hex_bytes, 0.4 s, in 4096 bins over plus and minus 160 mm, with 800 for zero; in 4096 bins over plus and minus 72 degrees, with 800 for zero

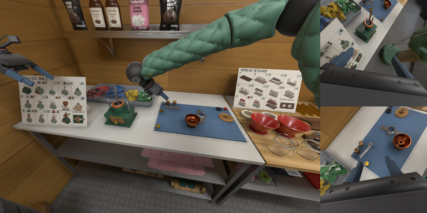R 14 299 535, 55 74 39, 58 0 -82, 64. L -522 176 451, 69 72 4, 21 -15 -96, 110. Camera 487, 0 58 82, 100 0 0

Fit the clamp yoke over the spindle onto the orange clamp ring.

9BFA08BE56E97FF9366A67FF8007FF800800800000
